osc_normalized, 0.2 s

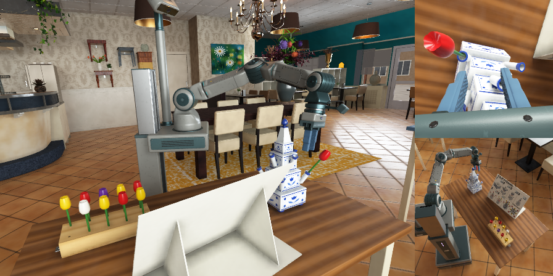R 528 -430 242, -14 -9 -99, -68 -71 16, 42. Base. Camera 184 -1215 487, -2 97 -24, 100 1 -4

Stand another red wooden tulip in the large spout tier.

[-0.227, -0.162, 0.070, -0.051, -0.106, -0.136, 0.25, 0.000, 0.000, 0.000]
